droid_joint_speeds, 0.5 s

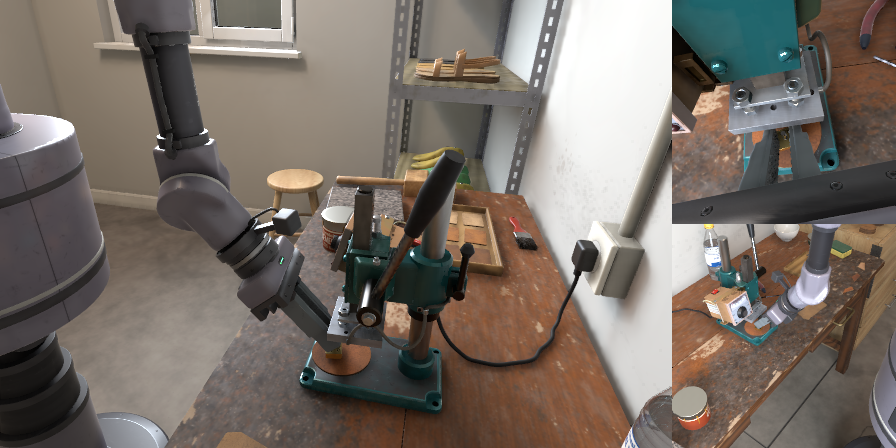R joints 86 64 111 157 41 -9, 102 -550 49, 17 -62 -76, -97 -26 0, 14. Torso joints 202. Camera -317 -715 447, 84 32 -45, 37 -93 3

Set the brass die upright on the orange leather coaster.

[0.01, -0.04, 0.09, -0.01, 0.06, -0.03, 0.67, 0.000]
